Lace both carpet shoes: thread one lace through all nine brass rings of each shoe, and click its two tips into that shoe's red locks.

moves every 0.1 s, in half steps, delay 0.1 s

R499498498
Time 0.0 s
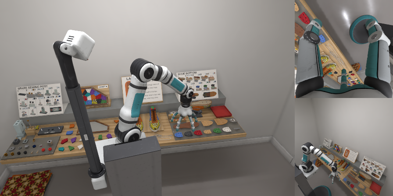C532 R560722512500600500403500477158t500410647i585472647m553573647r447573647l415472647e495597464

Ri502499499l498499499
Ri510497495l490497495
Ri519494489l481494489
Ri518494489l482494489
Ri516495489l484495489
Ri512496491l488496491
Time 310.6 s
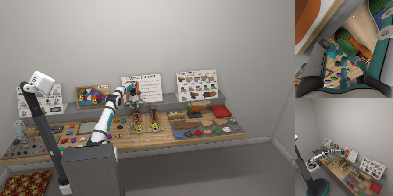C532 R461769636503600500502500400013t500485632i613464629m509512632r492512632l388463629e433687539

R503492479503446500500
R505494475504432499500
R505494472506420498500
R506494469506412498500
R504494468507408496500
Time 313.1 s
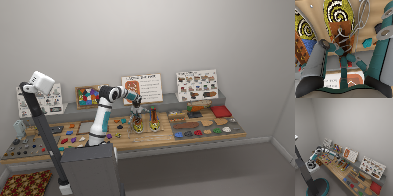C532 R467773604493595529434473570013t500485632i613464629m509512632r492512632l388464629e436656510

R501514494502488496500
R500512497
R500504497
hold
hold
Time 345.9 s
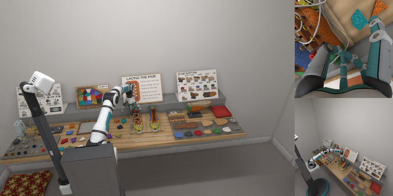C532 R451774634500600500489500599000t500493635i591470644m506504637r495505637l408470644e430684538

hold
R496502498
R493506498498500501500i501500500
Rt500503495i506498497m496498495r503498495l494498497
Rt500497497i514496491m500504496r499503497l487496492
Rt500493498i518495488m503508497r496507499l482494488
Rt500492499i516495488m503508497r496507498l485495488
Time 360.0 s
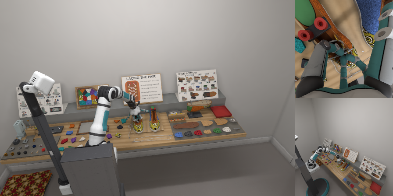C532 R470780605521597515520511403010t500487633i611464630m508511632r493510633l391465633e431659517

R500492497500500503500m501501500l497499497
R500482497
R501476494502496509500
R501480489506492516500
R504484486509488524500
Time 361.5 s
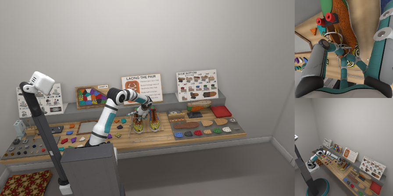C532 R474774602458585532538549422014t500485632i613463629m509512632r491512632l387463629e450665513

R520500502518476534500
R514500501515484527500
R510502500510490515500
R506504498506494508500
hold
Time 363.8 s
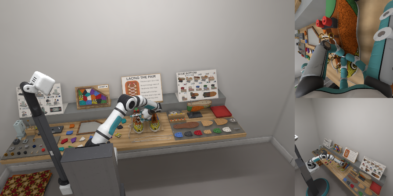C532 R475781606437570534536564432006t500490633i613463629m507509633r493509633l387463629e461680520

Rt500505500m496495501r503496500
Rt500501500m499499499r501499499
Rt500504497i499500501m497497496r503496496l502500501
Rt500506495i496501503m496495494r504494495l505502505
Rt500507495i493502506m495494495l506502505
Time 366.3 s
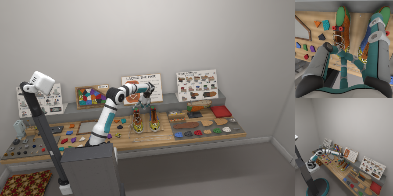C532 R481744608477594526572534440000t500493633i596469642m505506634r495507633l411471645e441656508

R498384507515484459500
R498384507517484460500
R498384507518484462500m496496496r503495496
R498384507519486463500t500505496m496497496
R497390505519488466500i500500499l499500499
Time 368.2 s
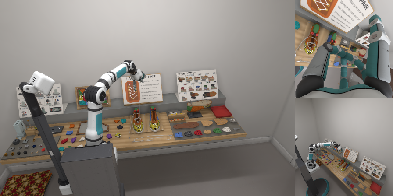C532 R482685614529578555593491464000t500493633i593470644m505506634r494508633l410471644e423643486

R501524504487480490500
R502540509480468485500i501500499l499500500
R502554512475456482500
R501570514467440478500
R501582517461428475500t500506495i498501501m496496496r503495496l501500500
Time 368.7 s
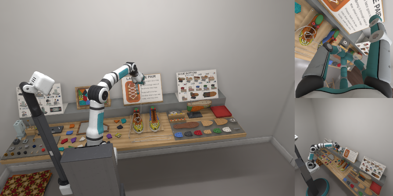C532 R482698617523585547596473502000t500493633i593470643m505506634r494508633l409471644e426646494

R502592522460422476500i497501501r504494496
R501596523461418478500t500507495
R496598524461416478500i498501501m496495495l501500501
R489598525462416477500
R480600529463418471500
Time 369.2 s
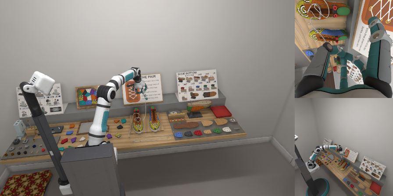C532 R481724623514595527558470575000t500494633i590471645m505506634r494508633l410471645e433657512

R471600531463422465500
R466600534462428461500
R461598535464432460500
R460596536462434461500
R460592533462440464500
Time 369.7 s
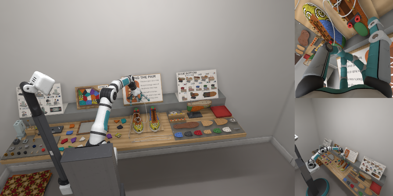C532 R473752632535593508489495599000t500494633i590471645m505506634r494508633l411471645e428671530

R462582529471458475500
R464570522483476486500
R469556513492488494500
R471546506
R474536500
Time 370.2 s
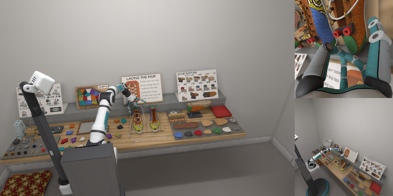C532 R465769638546589503468514594000t500494633i590471645m505506634r494508633l411471645e423682539

R477530498
R482520497
R486512496t500505496m497497496r503495496
R492504496t500502499m499499499r501498499
R497500497t500499500m500501500r500501500
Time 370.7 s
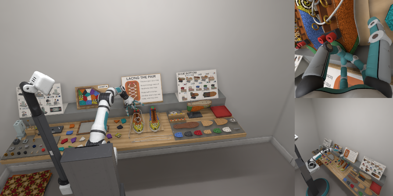C532 R460775638546589503468514594000t500493633i590471645m505506634r495508633l411471645e421685540

hold
Rt500499499m500501499r499500499
Rt500499499m500501499r499500499
Rt500497499m502502499r499502499
Rt500493500i508497496m503505500r497505500l492497496
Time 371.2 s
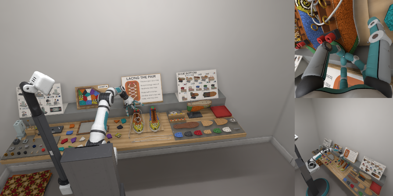C532 R459775637546589503468514594005t500491633i590471645m507508633r493509633l411471645e421685540

Rt500494500i513495492m502504500r498503500l487496492
Rt500497500i513495492m501503500r499501500l484495489
R500496497i513496491l485495489
R496488498i511496491m500500499l489496491
R492480496i508498493
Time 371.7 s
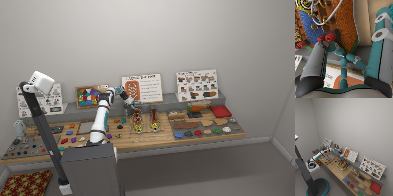C532 R459775637546589503468514594014t500485633i608465634m509512633r491512633l391464633e421684540

R495480497502504506500l496499497
R502486499505510512500i503499498
R510492500507516518500
R514496499508520525500
R519496497509524529500
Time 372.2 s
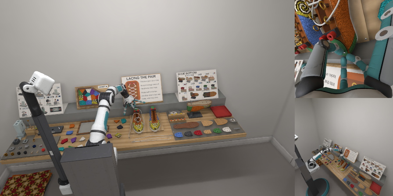C532 R459772638537593503475507597013t500485633i613463629m509511632r491512633l387463629e422683539

R520496499507526530500
R518496500506528532500
R517498499506528532500
R519498497504526530500
R519496497501524530500
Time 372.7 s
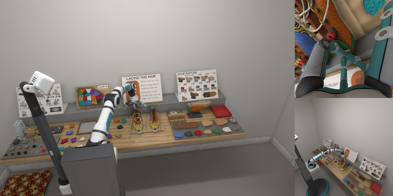C532 R463772638510599502500498600013t500485633i613463629m509511632r491512633l387463629e431687539

R514498499499520524500
R510498500498516517500
R504498499499508508500
R500498497
hold
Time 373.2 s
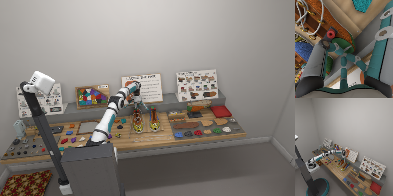C532 R465772638495600502514499599013t500485633i613463629m509511632r491512633l387463629e438693541

hold
hold
R500500497502508506500
R500500497504514515500
R502502496505518519500
R502502496505520522500
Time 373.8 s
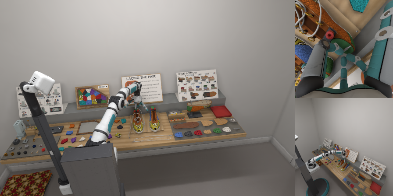C532 R465772638488599504521498598013t500485633i613463629m509511632r491512633l387463629e440693540

R502502496504520523500
R502504496502518522500
R499506496501514517500
R499508496500510513500
R500512497501506507500
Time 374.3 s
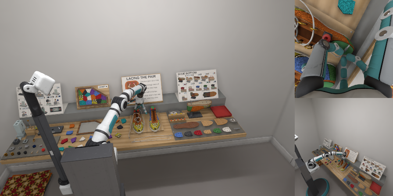C532 R465773638472595510536501593013t500485633i613463629m509511632r491512633l387463629e445695539

R499514498
hold
hold
Rt500500501m499499500r502498499
Rt500503501m497496500r503496499
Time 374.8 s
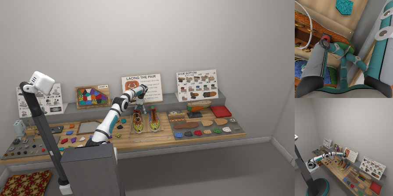C532 R465775638470595510538502593012t500487631i613463629m508511632r491512633l387463629e445696539

Rr503496500
Rt500503502m497496500r503496500
Rt500503502m496496500r503496500
Rt500498501m499500499r504495500
Rr505494501
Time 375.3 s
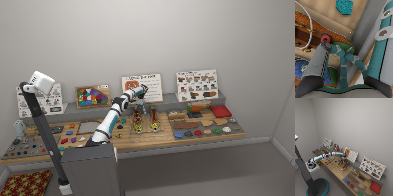C532 R465775638470595510538502593004t500491632i613463629m506508635r493507634l387463629e445696539

Rr506494499
Rr506495499
R493504495t500501500m498499499r502499498
R492502494t500503498i498501502m497497497r503497496l501500501
R492494494t500503498i494502505m496497497l504501504
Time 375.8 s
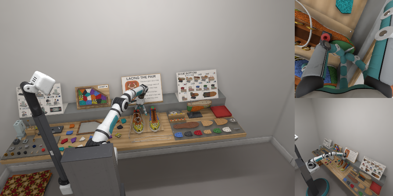C532 R466775638470595511538501593003t500489632i612463630m508509633r495505635l388463630e445696539

R493484495i494502505l506502505
R496476498t500503498i494502505m496496497r504497497l507502506
R499472498t500502498i494502505l506502505
R499472498i494502505l506502505
R500476497i494502504
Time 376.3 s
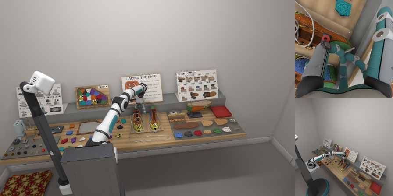C532 R465770638470595510538502593001t500490631i603467637m507508633r496503633l396466637e445694538

R499486496t500501500m497498498r503499499l501500501
Ri499500501l498500498
R499496498i499500500l497499497
Ri500500499l496499497
Ri502499498
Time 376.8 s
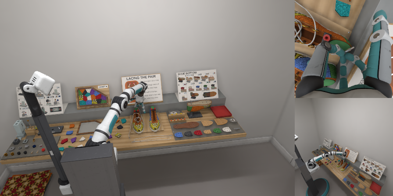C532 R465768638470595510538502593001t500490632i599468640m507508633r496502634l399467639e445693538

Ri502499498
hold
Ri501500500
Rl499500499
hold
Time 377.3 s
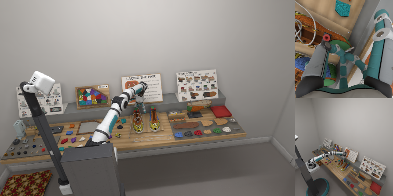C532 R465768638470595510538502593001t500490632i602467638m507508633r496502634l394466636e445693538

hold
hold
R499490493503498497500
R501484486506496495500
R504486471512490490500
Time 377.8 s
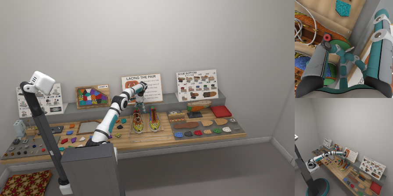C532 R465767637471595512536499593001t500490632i602467638m507508633r496502634l397467638e444689536

R507494458518486485500
R508498447522482479500
R508500441524480475500t500502498r503499498
R509502445521482478500i499500501m497497497r504498498l498499499
R506502456514486483500t500503498i497501502m496497497l500500499
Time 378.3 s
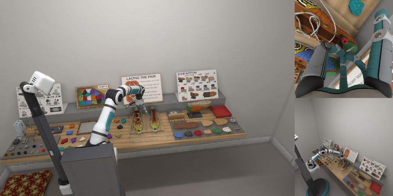C532 R468767624486595527519476595001t500490632i602467638m507508633r496502634l396467637e439667522

R506502464513490484500i498501501l501500500
R506500464514490483500t500501500i501500499m497498498r503499499l502500501
R507500452516486479500i501500499l504501502
R508502441518484472500t500501499l502501502
R510504443518486472500t500502499
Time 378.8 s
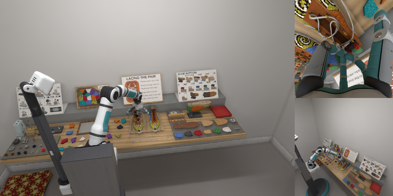C532 R471768613500592540501460592001t500490632i600468639m507508633r496502635l400467639e435656510

R507506452515488477500i499500500r504498498l501500500
R503512472510492484500t500502498i498500501m496497497r504498497l501500500
R499518493505496491500t500503498i496501502r504497497l502501501
R495520507502498496500i495502503l505502503
R495520512t500501499i494502503m497498498r503499498l506502504
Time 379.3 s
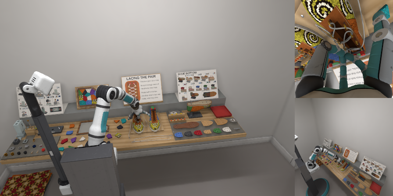C532 R471772608509587548489453588000t500490632i597469641m507507633r496502635l402468640e433653506

R495512509i500500501l502500501
R497504503i503499498l497499498
Ri505498497l495498497
R500498497i504499497m498498498l495499497
Rl497499498
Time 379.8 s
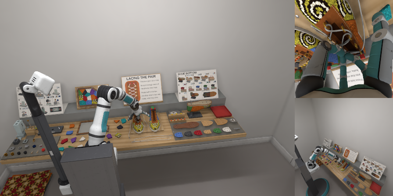C532 R471773609509587548489453588000t500490632i598468640m507507633r496502635l402468640e433654508

Ri502499499
Ri502499499r502499499
Rl499500499
hold
R502492499t500500499i501500499m498499498r501500498l498499499
R503482500497500503500t500498500i506498496m500502498r498505498l494498496
R507480502490504510500t500495500i510497492m502505499r494510500l491497493
R512486505484506518500t500495501i509497492m503505500r494511500l491497492
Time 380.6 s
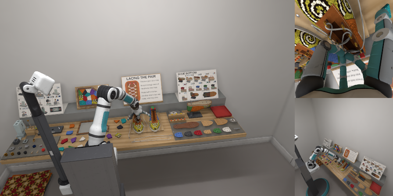C532 R471771610507588546490455589004t500489632i606466635m508508632r494504633l395466636e433654508

R516494507478508523500r496507500l493498494
R519496507475510526500r499503499
R518498506477510522500m500501500
R512498505483508517500
R511498504483510517500i504499496m499500500r501500500
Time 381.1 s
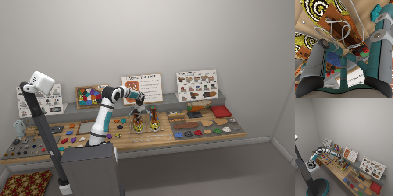C532 R475771611492596528505473596016t500484632i608465633m510513633r490512633l387463629e440661515

R515498506477514519500
R518500509474514522500
R516500510474514522500
R512504505479512515500
R507510502488508507500
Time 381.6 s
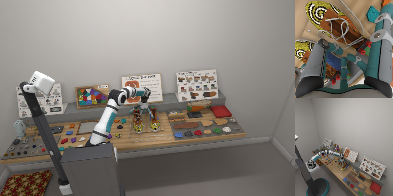C532 R479771613476597509520496598015t500484632i608465633m509513633r491512633l387463629e448675525

R502508499495502504500
hold
hold
hold
R499500498
hold
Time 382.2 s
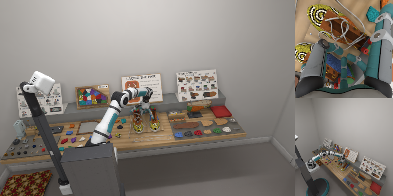C532 R479772613474596506522500598015t500484632i608465633m509513633r491512633l387463629e449677526

hold
R499498498500502500500
R497500503499506506500
R495504509500512513500
R495510512500516516500
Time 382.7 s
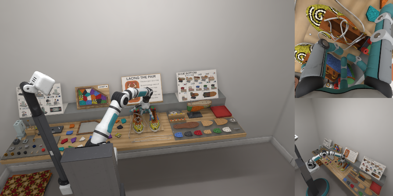C532 R479773614471596506525501597015t500484632i608465633m509513633r491512633l387463629e450679527

R495510512498516517500
R496510508498516517500
R497512505500518516500
R497512500500516516500
R496510498500514516500
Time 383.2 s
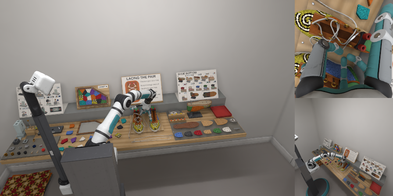C532 R478776617460591510538507592015t500484632i608465633m509512633r491512633l387463629e453684529

R496510498501510514500
R499508498506506513500
R500506497507504512500
R497506497507504512500
R497508497506502513500
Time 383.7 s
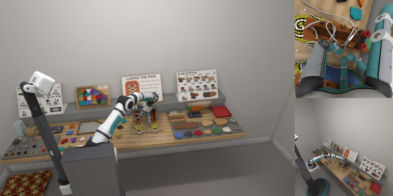C532 R477779617449585516545510589015t500484632i608465633m509512633r491512633l387463629e457687529

R499508498506502513500
R499510498507502512500
R496510498506500511500
R496512498504500507500
R497510500504500505500
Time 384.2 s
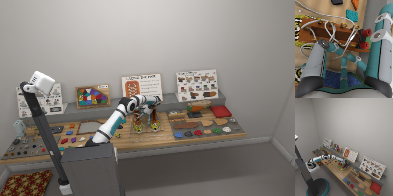C532 R476782618440577521545510589015t500484632i608465633m509512633r491512633l387464629e460692529

R496504498503500503500
hold
hold
Rt500501501m499499500r501498500
Rt500504501m497496500r503496500
Rt500505500r503496500
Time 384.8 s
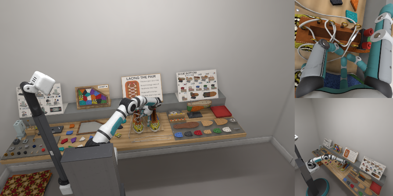C532 R476783618438575522545510589013t500485633i608465633m509512633r492512633l387464629e461692529

R499498498t500505500m497496500r503495500
Rt500505500m497496500r503495500
Rt500505500m496496500r504495501
Rt500505500m495495501r505494501
Rt500506499m495494501r506494499
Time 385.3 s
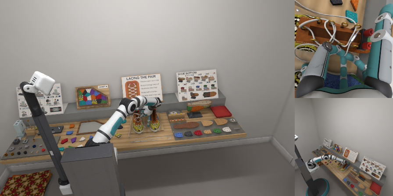C532 R476783618438575522545510589001t500492634i608465633m506507634r494506635l387464629e461692529

Rt500502498m494494499r506494497
Rt500504496m496497497r504497497
Rt500508493i503499497m494495494r506495494l502501502
Rt500511491i500499500m493493492r508493491l506502505
R499496498t500512490i497501503m492492491r509491490
